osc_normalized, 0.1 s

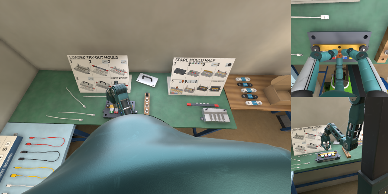R 461 95 96, 0 0 -100, -72 -70 0, 11, tips 0 -14 151, 12 7 151, -12 7 151. Base. Camera 92 -14 821, 45 -11 -89, -24 -97 0

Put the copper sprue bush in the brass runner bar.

[0.008, 0.004, -0.016, 0.000, 0.000, 0.000, 0.77, 0.000, 0.000, 0.000, 0.000, 0.000, 0.000, 0.000, 0.000, 0.000, 0.000, 0.000, 0.000]
